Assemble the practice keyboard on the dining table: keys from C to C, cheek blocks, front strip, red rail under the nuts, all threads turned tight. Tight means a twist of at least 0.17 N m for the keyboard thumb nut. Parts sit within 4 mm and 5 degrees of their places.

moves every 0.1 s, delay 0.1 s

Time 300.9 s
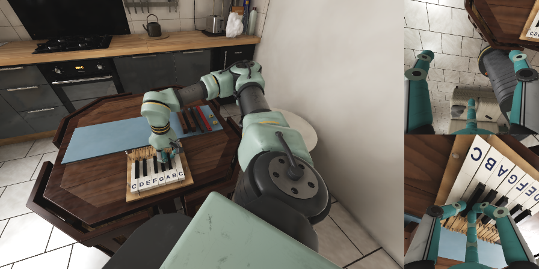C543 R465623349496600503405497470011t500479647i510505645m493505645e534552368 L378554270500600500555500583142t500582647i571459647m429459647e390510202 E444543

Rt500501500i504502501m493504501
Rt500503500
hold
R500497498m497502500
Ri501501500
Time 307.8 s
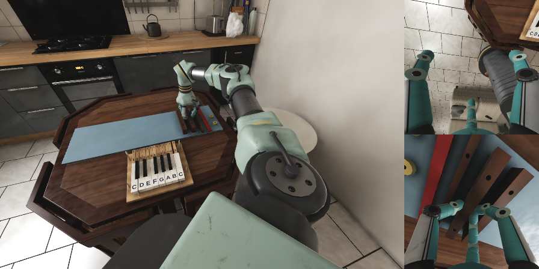C543 R480627421500600500405500469014t500476647i507508642m494508643e527555368 L378554270500600500555500583142t500582647i571459647m429459647e389510201 E444543

R501489498
R500484497i500483495m502481494
R500473493
R500461487
R500455476500500499500
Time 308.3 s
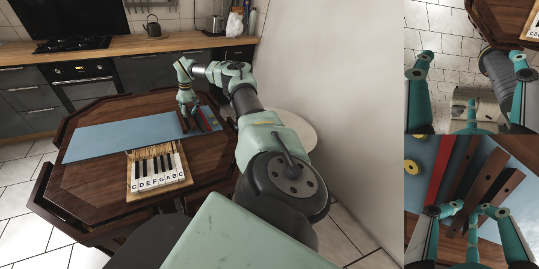C543 R480622420500600501405500469014t500475647i508507643m494507643e529552368 L378554270500600500555500583142t500582647i571459647m429459647e389510201 E444543

R500458462
R498469450500500498500
R498481443
R498491439500500498500
R498497438t500527486i500484495m501482493
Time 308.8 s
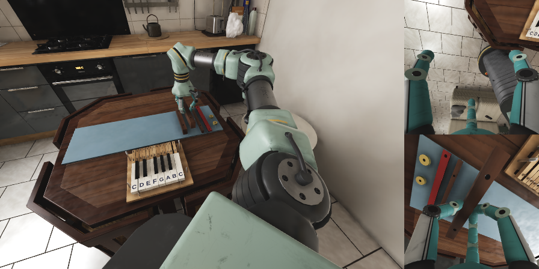C543 R480606404501600501405502469014t500475647i508507643m494507643e540545367 L378554270500600500555500583142t500582647i571459647m429459647e389510201 E444543

R498499437500500498500e511500498
R498499437e508497498
R498498437500500498500e503497499
R498499438
R498499441499501498500
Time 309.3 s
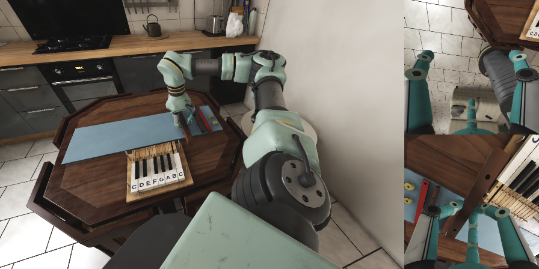C543 R479606376504600502405504469014t500475647i508507643m494507643e547545366 L378554270500600500555500583142t500582647i571459647m429459647e389510202 E444543

R498499446
R499501457
R499504472500500499500
R500507486
R500506494
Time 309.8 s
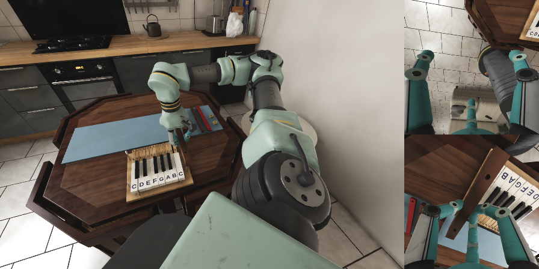C543 R479606354506600502405506470014t500475647i508507643m494507643e545545367 L378554270500600500555500583142t500582647i571459647m429459647e389510202 E444543

R500503498
R500500499
hold
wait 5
R500499499
hold
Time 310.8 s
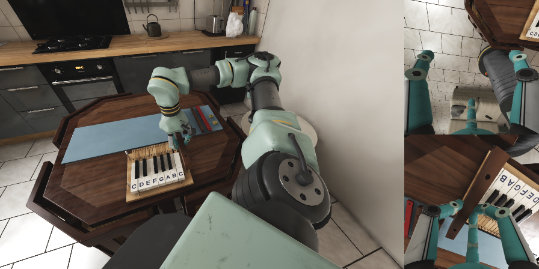C543 R479608353506600502405506470014t500475647i508507643m494507643e544546367 L378554270500600500555500583142t500582647i571459647m429459647e389510202 E444543

hold
hold
R500500500500501501500
R500501500499501501500
R500503500499501501500
R500503499
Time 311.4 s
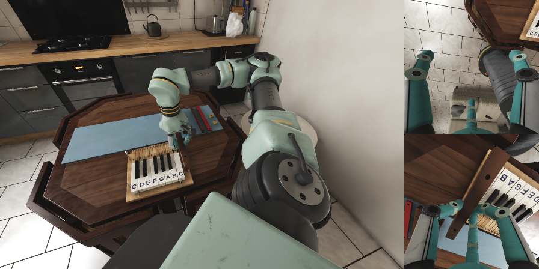C543 R478609354505600501405505471014t500475647i508507643m494507643e544546367 L378554270500600500555500583142t500582647i571459647m429459647e389510202 E444543

R500504499
R501504499
R501503498
hold
hold
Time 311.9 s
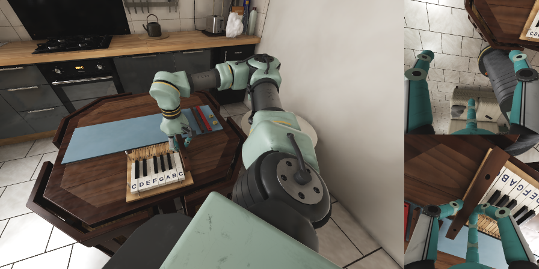C543 R478612354505600501404505471014t500475647i508507643m494507643e544547367 L378554270500600500555500583142t500582647i571459647m429459647e389510202 E444543

R500498499
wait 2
R500501499
R500505499
R500508499
R501510499
R501509498
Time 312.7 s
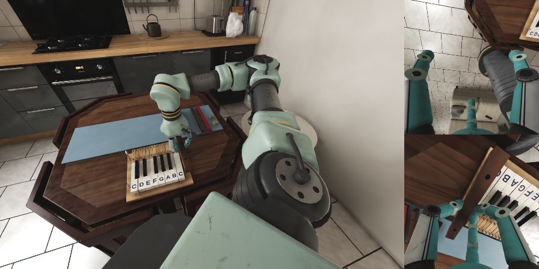C543 R478614354505600501404505471014t500475647i508507643m494507643e544548367 L378554270500600500555500583142t500582647i571459647m429459647e389510202 E444543

R501508498
R500507499t500527485m500482494
R500509500
R500507500
R500505499
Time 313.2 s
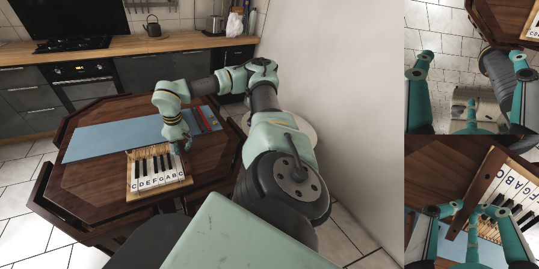C543 R478618354505600501404505471014t500475646i508507643m494507643e544550367 L378554270500600500555500583142t500582647i571459647m429459647e389510202 E444543

R500504498
R500505498
R500508499
R500510499t500521490i497491496m502489496
R500507499t500507497i500496499m500496499
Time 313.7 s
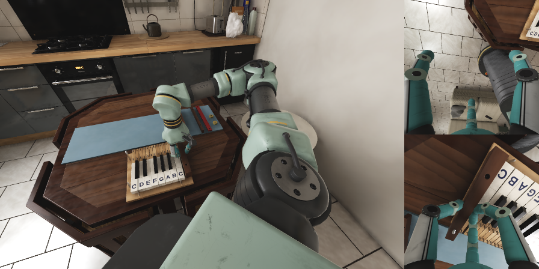C543 R478622354505600501404505471014t500475646i508507643m494507643e543551367 L378554270500600500555500583142t500582647i571459647m429459647e389510202 E444543

Rt500499500i501500500m499500500
Rt500498500i502501500m498501500
Rt500497500i504501500m497501500
Rt500497499i504502500m496502500
hold
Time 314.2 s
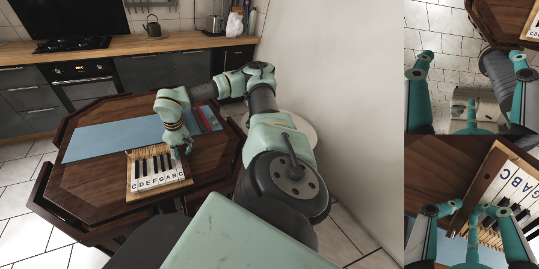C543 R478624354505600501404505471019t500471647i510508643m493509643e543552367 L378554270500600500555500583142t500582647i571459647m429459647e389510202 E444543

Rt500501500i503501501m497501501
Rt500503500i507503502m490503502
Ri508503503m489503503
R500497498t500502500i508503502m490503502
hold
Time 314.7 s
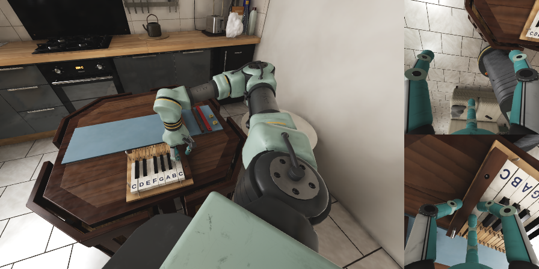C543 R478624354505600501404505471030t500472646i518511645m483512645e543552367 L378554270500600500555500583142t500582647i571459647m429459647e389510202 E444543

hold
hold
R499492498t500502500
R496485496t500500501i498499501m502498501
R487482488499500500500t500499500i497498501m503498501e483489502
